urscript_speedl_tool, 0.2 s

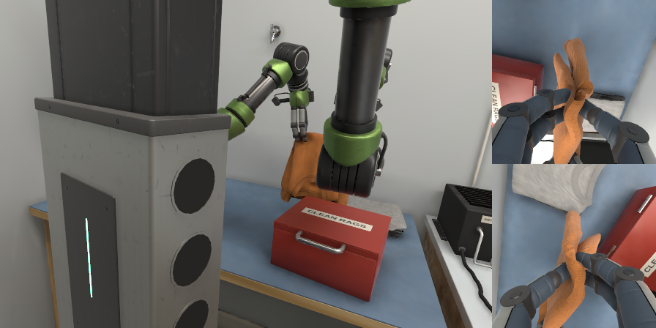R 291 136 859, -7 100 3, 1 3 -100, 2, tips 0 -9 146, 12 9 147, -12 11 147. L 183 137 905, 16 98 -8, 40 0 91, 3, tips 0 10 145, 12 -11 146, -12 -9 147. Base. Camera 397, 2 25 97, 100 -7 0

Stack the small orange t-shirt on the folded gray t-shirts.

speedl(in_tool([0.073, 0.054, -0.014, 0.03, -0.04, 0.08]), a=5) # right
rq_move(254) # right
set_thumb([0.000, 0.000, 0.000]) # right
set_index([0.000, 0.000, 0.000]) # right
set_middle([0.000, 0.000, 0.000]) # right
speedl(in_tool([-0.090, -0.021, 0.011, -0.02, -0.02, 0.00]), a=5) # left
rq_move(255) # left
set_thumb([0.000, 0.000, 0.000]) # left
set_index([0.000, 0.000, 0.000]) # left
set_middle([0.000, 0.000, 0.000]) # left
set_base([0.000, 0.000, 0.00])
